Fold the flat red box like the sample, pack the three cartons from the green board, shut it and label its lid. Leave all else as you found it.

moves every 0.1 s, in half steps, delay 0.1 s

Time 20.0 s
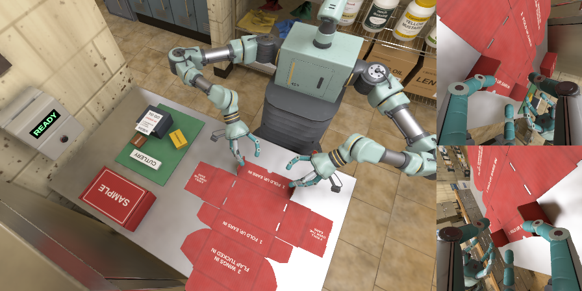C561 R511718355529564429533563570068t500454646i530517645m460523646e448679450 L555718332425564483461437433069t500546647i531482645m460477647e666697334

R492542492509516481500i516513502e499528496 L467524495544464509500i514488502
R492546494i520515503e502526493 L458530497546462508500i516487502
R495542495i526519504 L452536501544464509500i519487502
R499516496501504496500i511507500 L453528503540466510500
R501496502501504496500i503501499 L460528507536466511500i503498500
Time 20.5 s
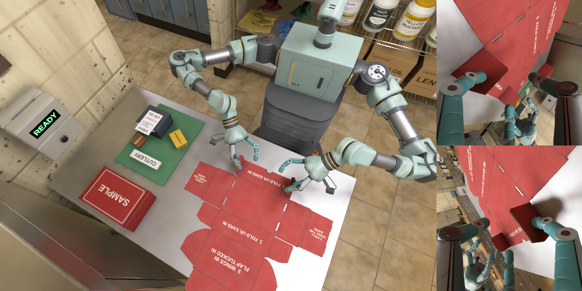C561 R509725353529565430543557570082t500454646i547529648m460523646e448683450 L548722331426565484480455413081t500546647i545471647m460477647e660701333

R501484504500506494500i497497500 L467532507534468509500i500501500
R502480501502506493500i494496500 L474538505532470510500i497502500
R503478497502506493500i492495500 L482540501529474508500i495503500
R515482486506512486500i491494500 L489532499522482506500i495504500
R528490475509520479500i492494499 Li495504500
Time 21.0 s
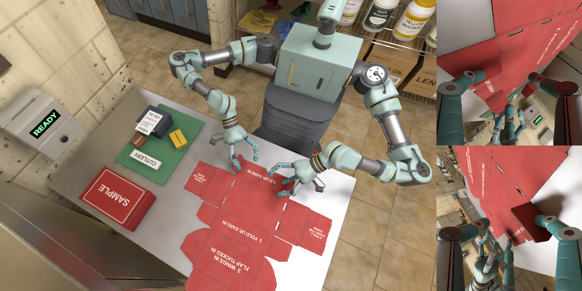C561 R509723353529564429548554569082t500454646i548529647m460523646e448683450 L541729332426565483502478403081t500546647i546472647m460477647e652711333

R539502468513528472500i492495499 L500508500504496501500i498503500
R540512464514532467500i493496499 L500502500i500501500
R536526465515532465500i494497500
R531536469515532463500i495498500
R522542475513532465500
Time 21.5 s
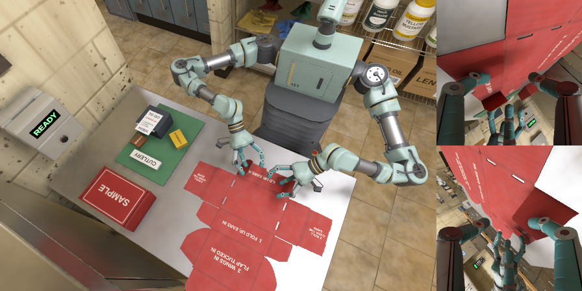C561 R515724347529565429568538562075t500454646i539522646m460523646e450687440 L541732331426565484507483402075t500546647i539477646m460477647e652713333

R514544482512530470500i499501500e511544478
R507534490509522479500 Li503500500
R503518495505512488500i502502501
R501500502499500498500i502502501 L504492501496504499500
R498484507496492507500i503503501 L509482502489508499500
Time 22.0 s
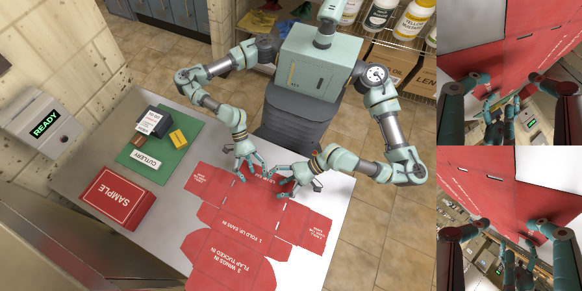C561 R518732343529565429584518551073t500454646i536521646m460523646e453694436 L541732331426565484507483402075t500546647i539477646m460477647e652713334

R490464517491482519500 L519464501478518496500i503500501
R482448526488472530500i504502500 L532448502467528493500
R468446540483462542500 L551446496456540490500
R456456550480456549500i503501500 L567456494447546488500
R447464548480458549500i502500500 L570464485449542487500i499500500
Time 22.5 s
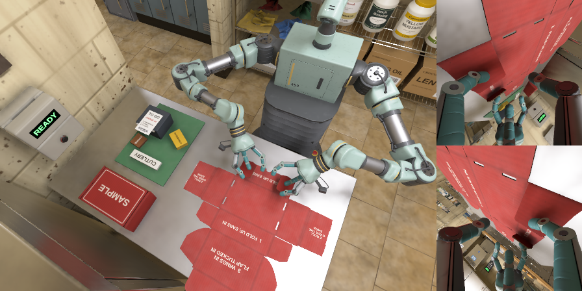C561 R515725346529565429573533560076t500454646i539524647m460523646e451688440 L545725331426565484493467406076t500546647i541477647m460477647e656706333

R444464536483468542500i500499500 L563464478456532490500
R443454510486482533500e492456540 L541454462466516491500
R441444483492498523500 L519444443478502494500
R434454450496510516500 L498454418486490494500
R427474425497516511500 L483472395491484496500e462476484
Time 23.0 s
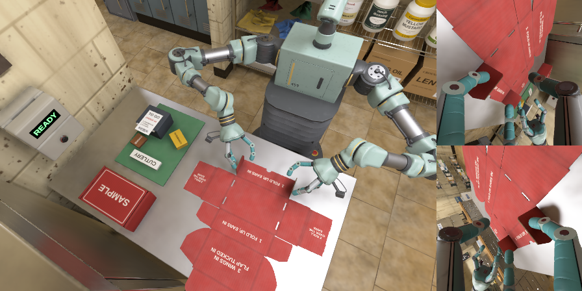C561 R504717352525564428548557567076t500454646i540523647m460523646e448679451 L556717324427565479472443423076t500546647i541477647m460477647e667697335

R418494409498520507500 L474494378493480496500e453488482
R414506399498520507500 L472506371493478498500e447494482
R412512400498522507500 L472512371493478498500
R414518401498522507500 L473516373493480498500
R420526406498520507500 L473524381493480498500
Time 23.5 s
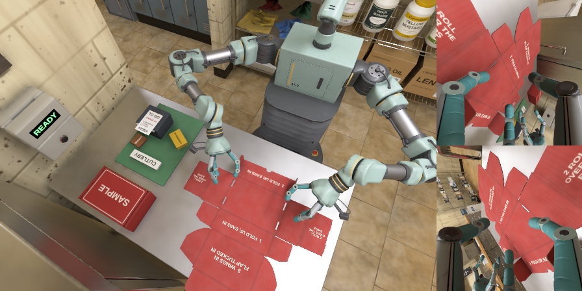C561 R487715333512565425552560560076t500454646i540523647m460523646e450677442 L551715300432565467480440423076t500546647i541477647m460477647e658694331

R426536413499520504500 L473536387496480499500
R434548421499518502500 L475550401496482499500
R445554428499516502500e530532436 L475556411498484501500
R457548443499512502500e526530445 L481550433498488501500
R470538461499510502500e522524459 L487538452498490501500
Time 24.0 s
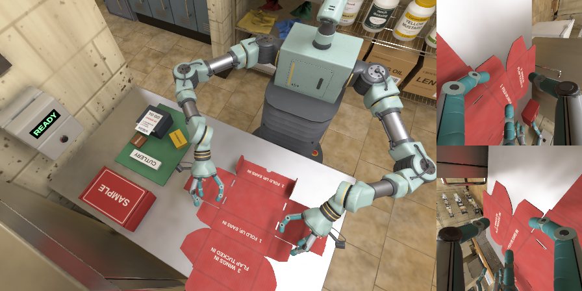C561 R471723315500565424558562553076t500454646i540523647m460523646e455682430 L545723277437565457489438422076t500546647i541477647m460477647e646698329

R484520480e515514473 L492520473
hold
R498500501
hold
hold
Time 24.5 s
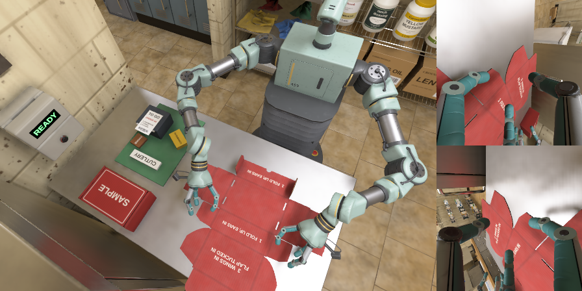C561 R466729310496564424559563550076t500454646i540523647m460523646e457685425 L543729270439564454493437422076t500546647i541477647m460477647e641700329

hold
R500514500 L497516505
R499532498 L493530506500498500500
R501538498500498500500 L491536507
R505530496 L491528507
R510514497 L490516509
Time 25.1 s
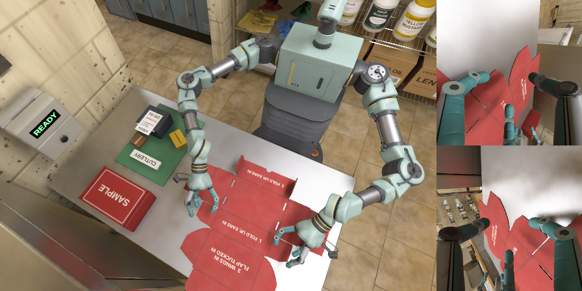C561 R466733309497564424559563550076t500454646i540523647m460523646e458687424 L542733270440564453493437422076t500546647i541477647m460477647e641702329

R515502496 L488504510
R514492498 L488492510i500499500
R512482497i500502500 L491482507i500498500
R508472498499500498500i499503500 L493470506i499497500
R510462497 L491460507i497498500
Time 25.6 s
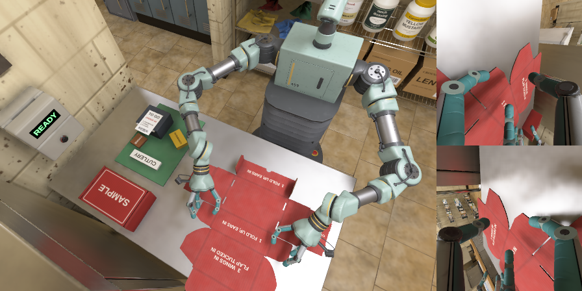C561 R468733308497565424559563551077t500454646i543522647m460523646e458688423 L540733271440565453493437422077t500546647i543478647m460477647e639703329

R514454498i496502500 L488454510i495498500
R521450494i494502500 L485452513i494498499
R528450490 L477452515i492499499
R536452486i491501499 L470452519i491499499
R543456482i490501499 L461456523i490499499
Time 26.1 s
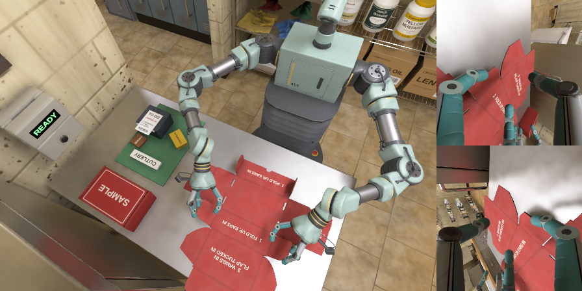C561 R470725307497564424559563550079t500454646i546523647m460523646e459684422 L538725273440565453493437423078t500546647i545477646m460477647e637699329

R550464480i489502499 L453462526i489498500
R555476474i489503500 L447476527
R555486474 L445488526i493495501
R540496480i495507501 L460498520i496493501
R523502487i500508502 L476502511i501492501
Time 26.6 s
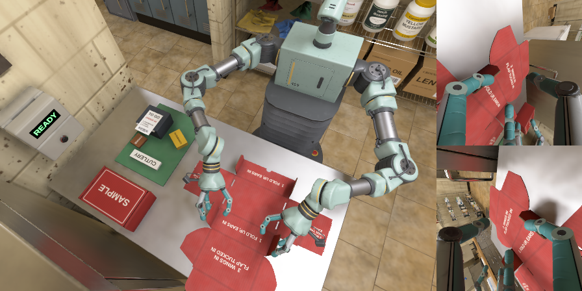C561 R480718303497564424559563551070t500454646i532519645m460523646e463679417 L528718278440564453493437423070t500546647i532481645m460477647e630694328

R509504495i504509502 Li505492502
Ri508509502 Li509492502
Ri511509502 Li511492502
Ri513509502 Li513491502
Ri514510502 Li514491502
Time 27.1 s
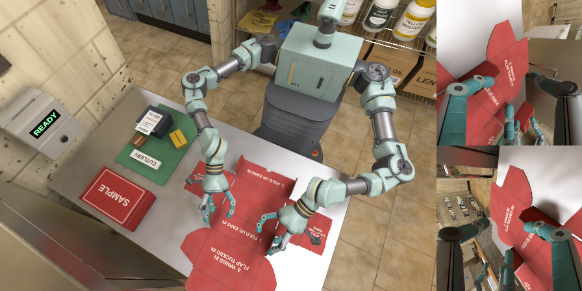C561 R482718302497564423559563550069t500454646i530520645m460523646e464679415 L527718279440564453493437423070t500546647i531480645m460477647e628694328

Ri515510502 Li515490502
Ri515511502 Li515489502
Ri515512502 Li515488502
R498514499501502498500i515513502 L498512499505496503500i515488501
R493532496501510487500i515514501 L490520494518482514500i515487501
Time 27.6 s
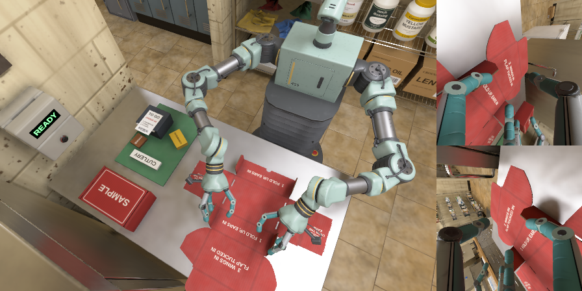C561 R482717302497564423559563550073t500454646i537520646m460523646e464679415 L527717279440564453493437423073t500546647i537480646m460477647e628694328

R488548495500516479500i515514501 L479530491534466526500
R488558495501516481500i515515501 L465540495545456533500i514486501
R490558493i518518502 L454550498545454535500i514486501
R493524491497506490500i508507500e503516495 L454540505541456534500i503495500
R499490504498506492500i499500500 L462538513536458532500i498498500
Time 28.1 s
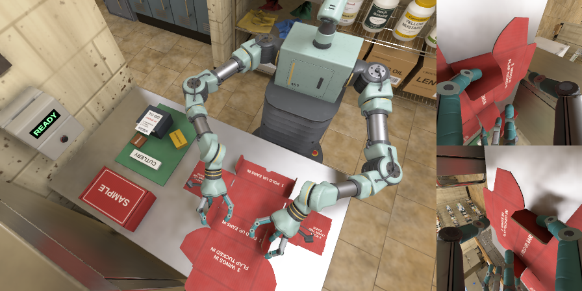C561 R480726300497565424568557546086t500454646i551533647m460523646e464684414 L521723277440565454523458412086t500546647i552468647m460477647e622699329

R503472510497508490500i495496500 L475542515533462528500i494501500
R507470502499510488500i492494500 L484540509527468524500i492503500
R518480489499516482500i491493499 L493532504519480516500i492504499
R531492477499524473500i490493499 Li494504499
R538508471499530467500i490494499 Li497503500
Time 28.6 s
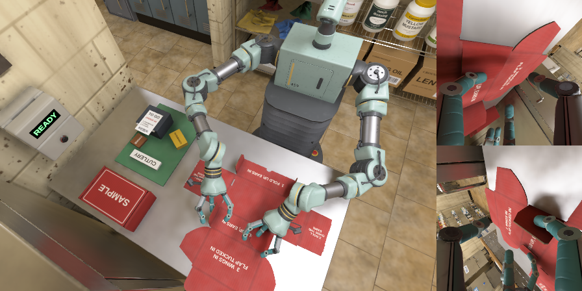C561 R481722300497565424576551540081t500454646i546527647m460523646e464683414 L516731279440565453547482414078t500546647i541473646m460477647e616708332

R540518472499532461500i491496499 Li499502500
R535530476499532461500i493498500 Li500502500
R528538482498532461500i495499500 Li501501500
R517542487499530465500 Li502501501
R510540493498526469500i499501500
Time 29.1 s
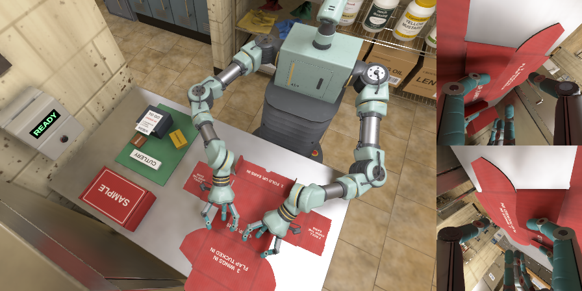C561 R487727294497565424594528520073t500454646i536521646m460523646e469688408 L516732279440565454548483414075t500546647i538477646m460477647e616709332

R505528496498518480500i501502501 Li503501501
R504514501i502502501
R501494504501500502500i503502501 L504490499495504497500
R496480507501490510500i503502500 L510480499490510493500i504500500
R489460513501480525500i503502500 L518460497479520485500
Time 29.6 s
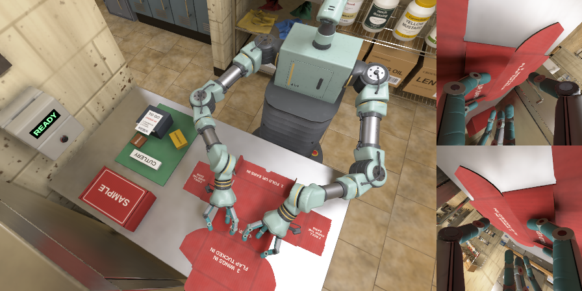C561 R488731293497565424598518512074t500454646i537522647m460523646e471693407 L516731279440565454547482414075t500546647i539478647m460477647e616709332

R481446520499470535500i504502500 L528446496471530479500
R465446532501460548500 L545446492463540471500
R453458540500454554500 L559458488457546466500
R450470543501458549500i501500500 L565468486462542469500i499499500
R455478540501466541500i500499500e474470532 L559476490470534475500
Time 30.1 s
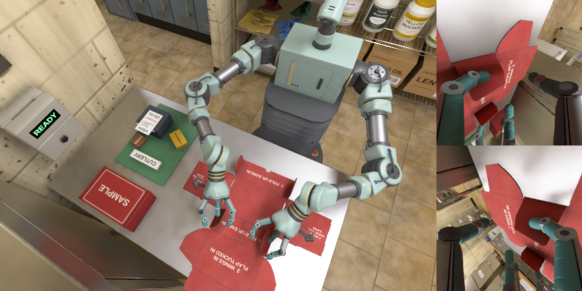C561 R482723298497564423583544534076t500454646i540524647m460523646e466686411 L524723277440564453520455413077t500546647i542477647m460477647e623701329

R471484529501480525500 L540484493481520484500
L522490498i499500500
R498496507501496504500
hold
hold
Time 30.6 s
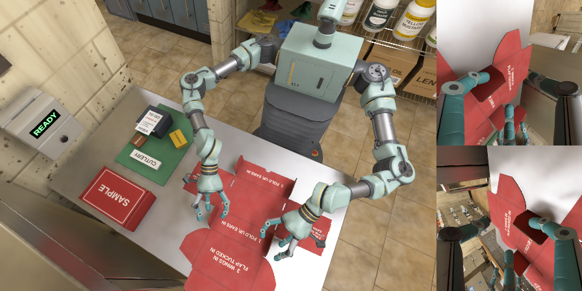C561 R477721303497564424571555544076t500454646i541523647m460523646e462681417 L530721275440565453506445417076t500546647i540477647m460477647e630697328

hold
R501496504
hold
hold
R501496504
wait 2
R501500504502502501500t500505497i496498497m504498497 L497490513499504498500t500495495i496503497m504503496
R503504503506504500500t500510492i490494489m510494489 L493482527498506494500t500490491i490506489m510506488
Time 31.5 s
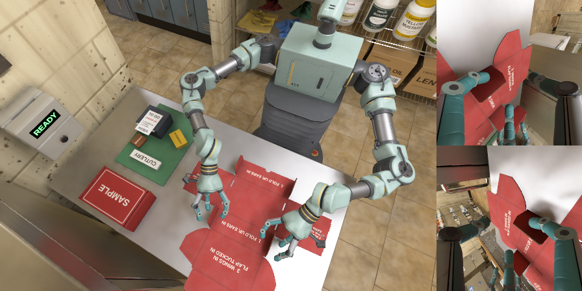C561 R477720303497565424571555544076t500454646i540523647m460523646e462681417 L530721275440565453506445417076t500546647i540477647m460477647e630697328

R505512505513508503500t500512488i489494488m512493487 L485468552497512488500t500488488i489507487m511507487
R505516505519512503500t500512489i489494489m510494490 L476460577495518483500t500487490i490506489m510506490
R506522507522514504500t500509494i490494495m509495496 L468462602494524477500i490505495m509505496
R506522507524514504500i491495498m509495499 L462474623492528471500i496502499m503502499
R506522507524514504500i495497499m505497499 L456490641493532467500i495502500m505502500
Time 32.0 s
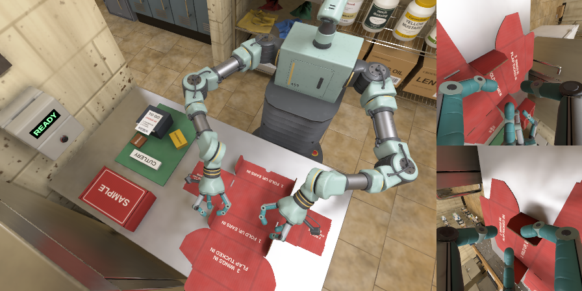C561 R477724303491572432573551545039t500471633i524514633m476513633e465679413 L526715288442569457491443419040t500528633i524486633m476486633e628691328

R506522507524514504500t500502500i495497500m505497500 L451504653492536463500t500498500i497502500m503501500
R508522506524514504500t500505500 L450512657492538463500t500505502i496502498m504502498
R508522506522514504500t500503500i500500499m501500500 L448514658491538461500t500494497i488507494m511507494
R507520504521514502500t500506497i495497496m506497496 L451514659491538461500t500496498i497502498m503502498
R505522505521514502500t500503499i499499500m501500499 L450514657492536463500t500491496i494503497m506504497
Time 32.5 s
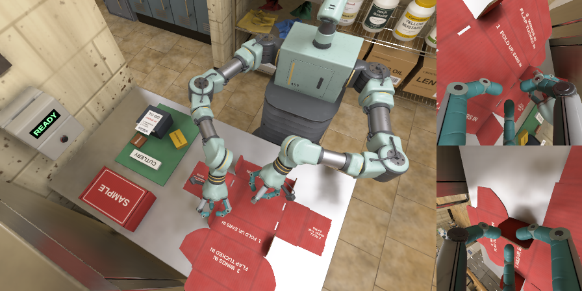C561 R478730305483582446577545546028t500476633i519511632m482510633e472676406 L517717319451581466457444429025t500526632i516491630m484491630e616681329

R505518505519512503500t500503498i496498498m505497497 L453516652492536465500t500500501i506497503m494497503
R505516505518510503500t500506497i491495495m509495495 L456520641493534467500
Rt500509495i488493492m512493492 L462524625492530471500
R503504503t500499502i503502503m495503503 L467526607493524475500t500501501
Ri508505506m491505506 L476522579495518481500
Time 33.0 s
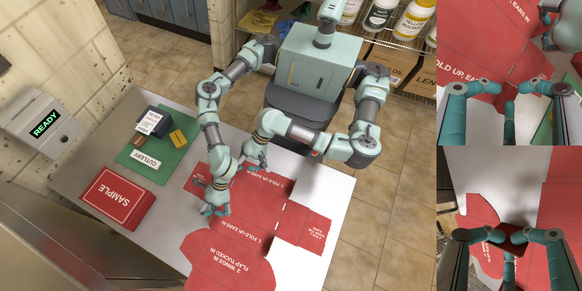C561 R479734305479588457579541545007t500486628i510505627m491505627e478675400 L508722349464589471430454446031t500524632i520489632m480489632e595671337

Ri509507506m490507506 L484516554496512487500
Ri504503502m496503502 L493508529
Rm499501500
Ri499499500
Rm501499500
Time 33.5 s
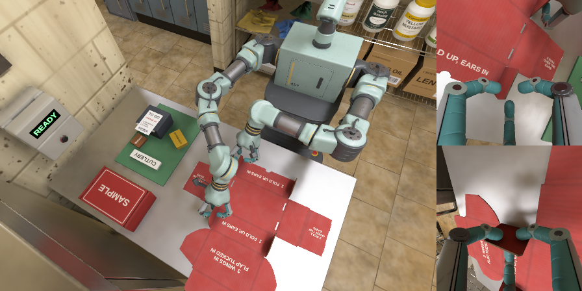C561 R478734305479588458579541545025t500480632i518511633m482511633e479675400 L505725357469591471423458452031t500524633i520488632m479488632e586669342

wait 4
R504496501
hold
hold
hold
Rt500504500i496498500m504498500 L504520501t500495500i497502500m503501500
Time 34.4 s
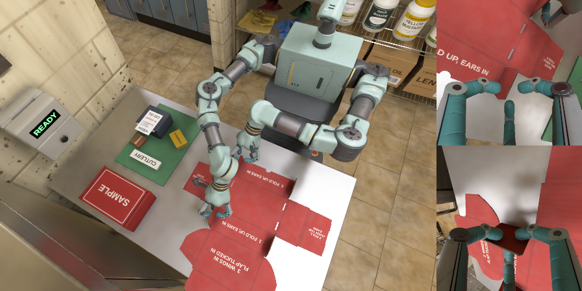C561 R479734305479588458579541545023t500480632i517510633m483510633e479675400 L505725357469591471423458452031t500524633i520488632m479488632e586669342

Rt500505500i495497500m504497500 L504544501t500494500i496502501m504502501
R505498503m505497500 L504564501
Rt500504500i495497500m505497500 L502566501t500496500i496502500m504502500
Rt500504500i495497500m505497500 L502548501t500502500i495503500m505503500
Rt500504500i495497500m505497500 L503524503i495503500m505503500
